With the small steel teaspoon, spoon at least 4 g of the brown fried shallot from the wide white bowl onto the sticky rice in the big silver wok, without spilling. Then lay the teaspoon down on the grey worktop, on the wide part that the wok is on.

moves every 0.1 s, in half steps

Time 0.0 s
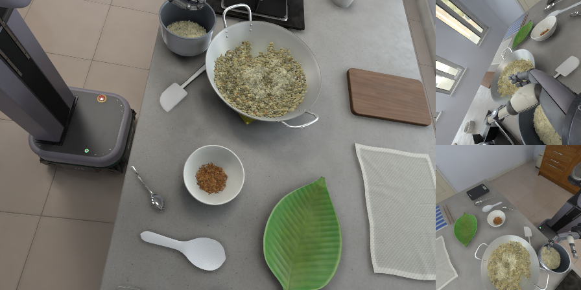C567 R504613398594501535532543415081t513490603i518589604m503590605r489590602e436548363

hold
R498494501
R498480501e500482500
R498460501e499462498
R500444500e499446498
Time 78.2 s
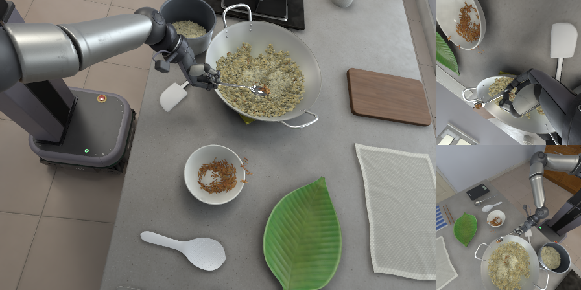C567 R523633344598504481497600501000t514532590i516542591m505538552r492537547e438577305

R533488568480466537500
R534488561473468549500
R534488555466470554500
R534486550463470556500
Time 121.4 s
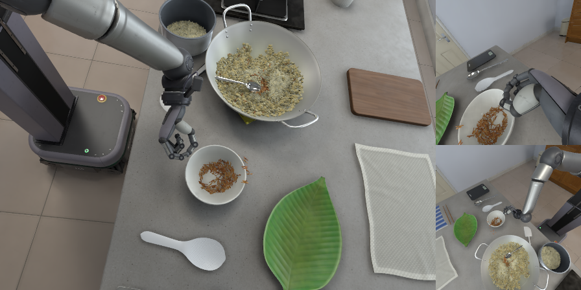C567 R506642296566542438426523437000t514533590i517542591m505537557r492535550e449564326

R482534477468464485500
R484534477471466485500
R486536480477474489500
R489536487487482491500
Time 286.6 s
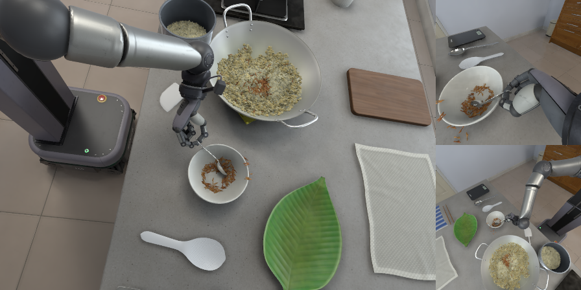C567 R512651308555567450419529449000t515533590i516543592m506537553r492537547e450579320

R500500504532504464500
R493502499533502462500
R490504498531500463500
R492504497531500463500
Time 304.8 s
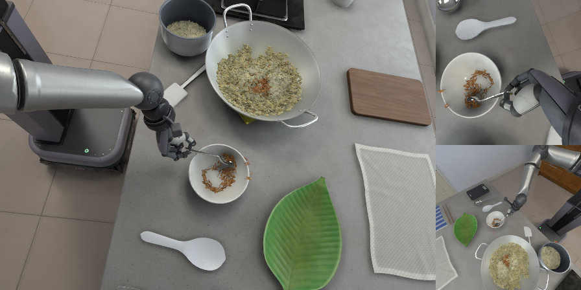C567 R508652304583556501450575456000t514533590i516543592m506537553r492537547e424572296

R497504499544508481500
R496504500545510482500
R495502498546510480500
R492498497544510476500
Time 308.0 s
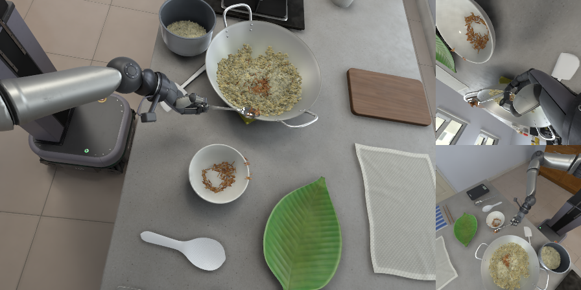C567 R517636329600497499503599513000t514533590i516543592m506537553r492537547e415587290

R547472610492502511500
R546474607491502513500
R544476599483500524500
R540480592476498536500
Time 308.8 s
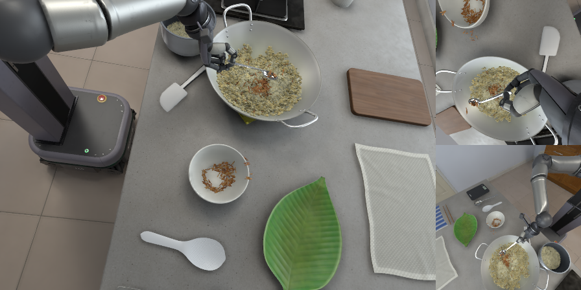C567 R532632357594535497465592485000t514533590i516543592m506537553r492537547e446574315

R523492542451480551500
R517492521450472542500
R511492504446466535500
R509490496442462533500
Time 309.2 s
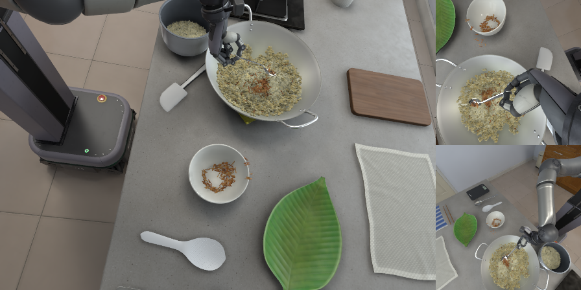C567 R534632361583556497449573454000t514533590i516543592m506537553r492537547e454572331

R511492495442462533500
R513492498442462533500
R513492500442462533500
R515492504442460531500
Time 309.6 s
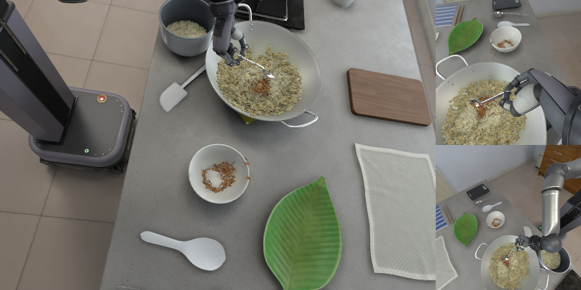C567 R536631360572569494452544424000t514533590i516543592m506537553r492537547e457572341

R514494506442460531500
R515494508443462530500
R513494509451466528500
R513492509461472526500
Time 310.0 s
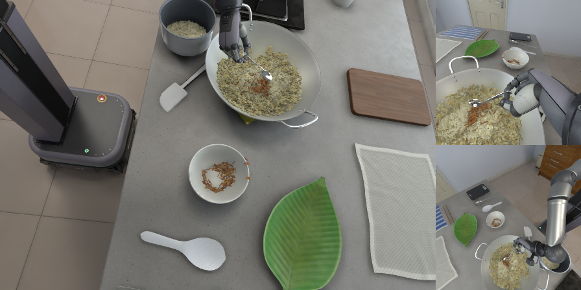C567 R539631361562577486465511407000t514533590i516543592m506537553r492537547e458574352

R508486503472482520500
R502478495483490515500
R485462469492506506500
R468444444497518499500
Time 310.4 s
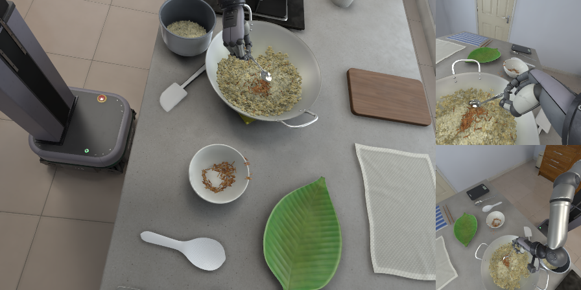C567 R539627358556580480468499405000t514533590i516543592m506537553r492537547e459574355

R452436419501532493500
R442438404504540489500
R436456391510550488500
R435478385515556486500
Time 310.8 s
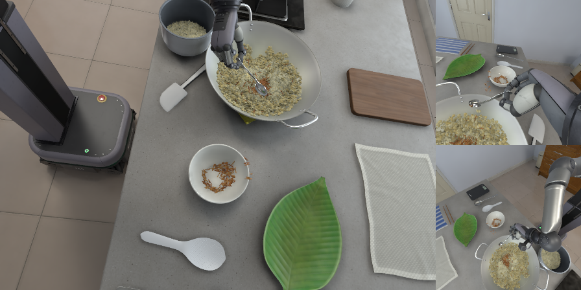C567 R531619345556578472451503413000t514533590i516543592m506537553r492537547e456566344

R436494378518562487500
R438506377520562486500
R441522380516558488500
R444540385513552489500
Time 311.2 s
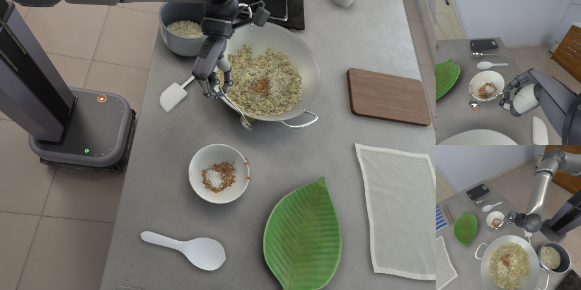C567 R520620322550577461424517437000t514533590i516543592m506537553r492537547e451564330

R446566390505546493500
R450582398500540496500
R459582411498534496500
R466572430496526497500
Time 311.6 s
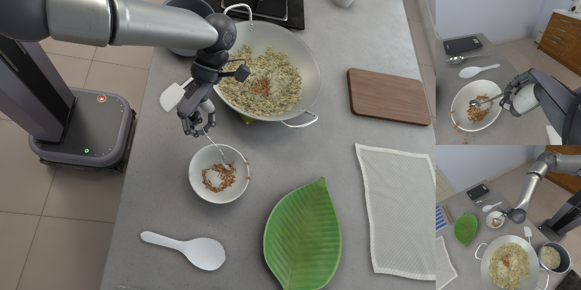C567 R513633305542577452412520456000t514533590i516543592m506537553r492537547e448570321

R478546455496516497500
hold
hold
hold
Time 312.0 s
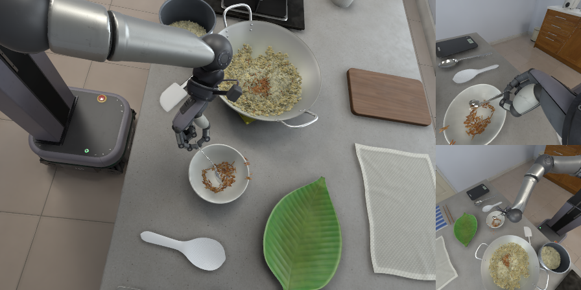C567 R511637301540576449411520460000t514533590i516543592m506537553r492537547e448573319

hold
Rt506516490i504485488
R497502508499502503500
R494522528492504511500
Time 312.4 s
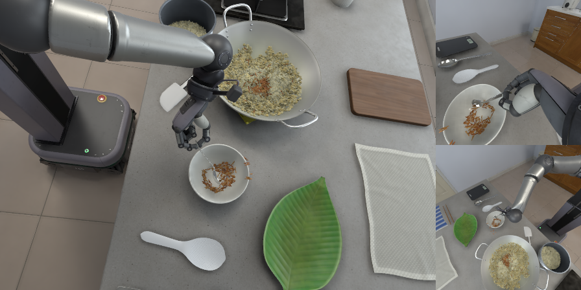C567 R511637301540576448410520460000t515533591i516543592m506537553r492537547e448573319

R489544546486506516500
R487556546484506517500
R489554537488506512500
R498542523495506503500
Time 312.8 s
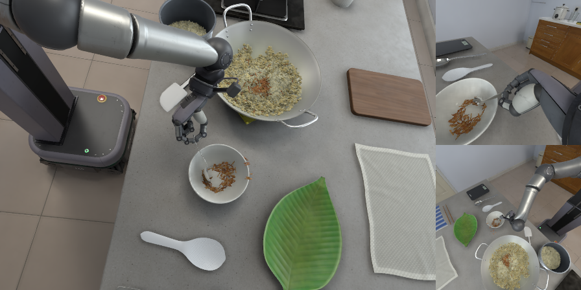C567 R509646307531575441408509463000t516533591i516543592m506537553r492537547e453579326

R506532517498506496500
R520520519502506490500
R528512522503506488500
R531504523506506484500t503516490
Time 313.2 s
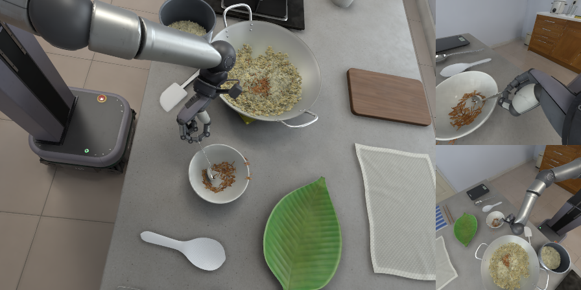C567 R512650310533574441407514466000t517533591i516543592m506537553r492537547e455584330

R529502519506504481500
R520500513509500473500
R512502505513496467500
R498500496516490463500e466464430
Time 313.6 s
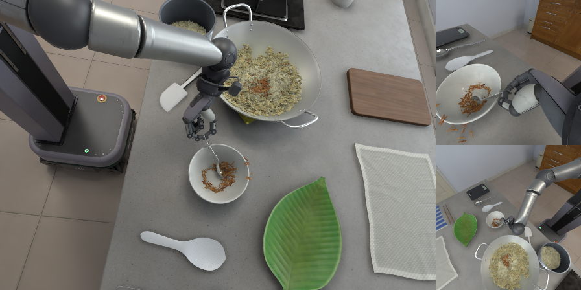C567 R516650312543571445410529467000t517533591i516543592m506537553r492537547e455583330

R488502493519484462500
R481504489521482461500
R479506488522482458500
R482506491525488459500t502515490
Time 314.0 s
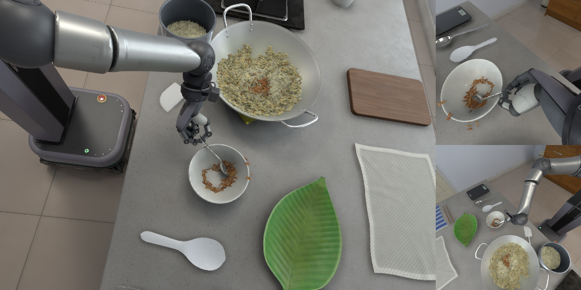C567 R514651310563565457422552464000t517533591i516543592m506537553r492537547e447578316

R486506494527492460500
R489506496530498461500
R492506497533502462500
R493504499533504464500
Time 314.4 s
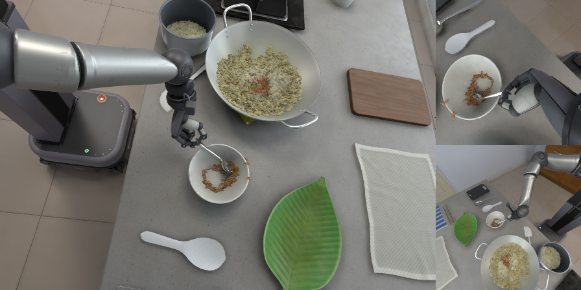C567 R513652309577556468436572474000t517533591i516543592m506537553r492537547e438577305

R495504498534506465500
R496502500535506467500
R496502500538508468500
R494500501536510469500
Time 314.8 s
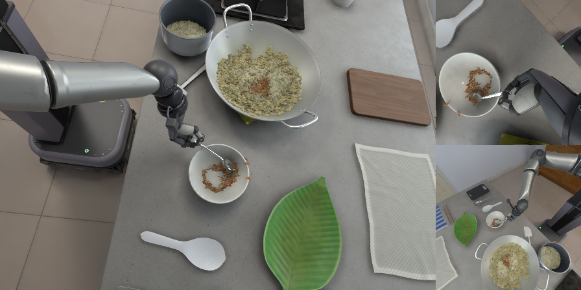C567 R513652309585547476450586492000t517533591i516543592m506537553r492537547e430578298

R491498500534510465500
R488496499531510463500t501515490i504485488
R488496497527510460500
R487496495521508456500
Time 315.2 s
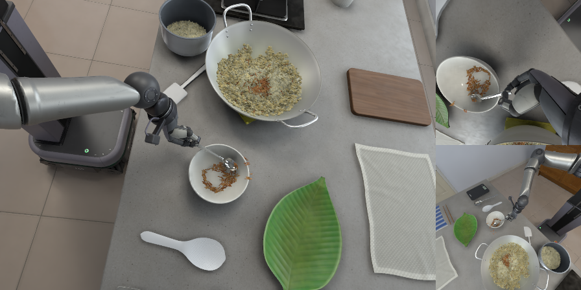C567 R512652309591535477466594508000t517533591i516543592m506537553r492537547e421582292

R487494495516508455500
R488492497510506453500
R490490498504506454500
R493482499497504457500
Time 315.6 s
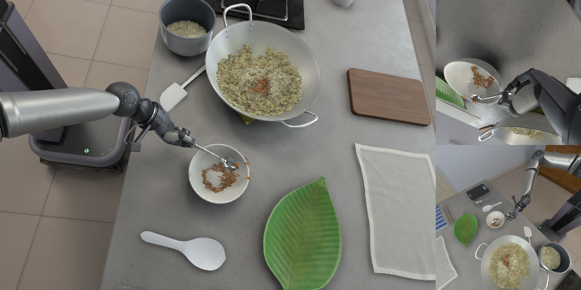C567 R510650308596510475494599516000t517533591i516543592m506537553r492537547e413587289

R495478498491504464500
hold
R497488499494502487500
hold
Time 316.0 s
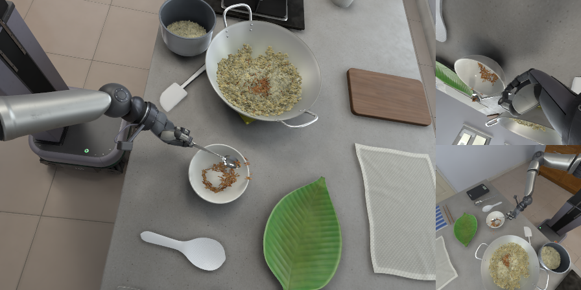C567 R509647307596496473507599513000t517533591i516543592m506537553r492537547e410589288

hold
Rt500515490
hold
hold
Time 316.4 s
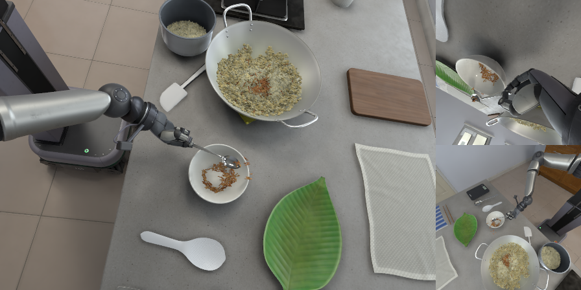C567 R509647307596496473508599512000t517533591i516543592m506537553r492537547e410589288

hold
hold
hold
hold
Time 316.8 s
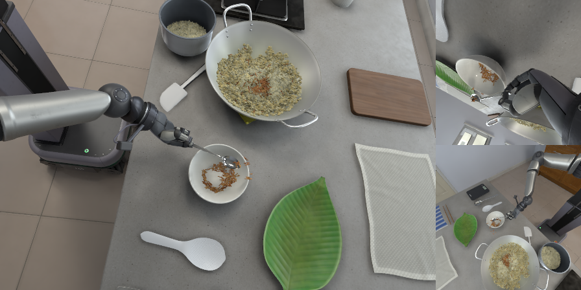C567 R509647307596496473508599512000t516533591i516543592m506537553r492537547e410589288

R503490514499498498500
R507482528500496496500
R511472546499492494500
R516466559498488492500
